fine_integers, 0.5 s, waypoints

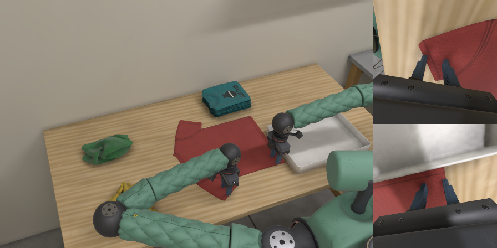R 569 -56 22, 0 1 -100, -100 0 0, 34. L 489 219 22, 0 0 -100, 100 0 0, 34. Base. Camera -450 739 1389, 68 -25 -68, -35 -94 -1
56938,-5576,2179,-22228,22144,56,3404,48915,21927,2238,-22195,-22207,59,3404,0,0,0

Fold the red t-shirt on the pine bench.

56938,-5576,1779,-22230,22146,62,3404,48915,21927,1838,-22194,-22208,58,3404,19,-63,1
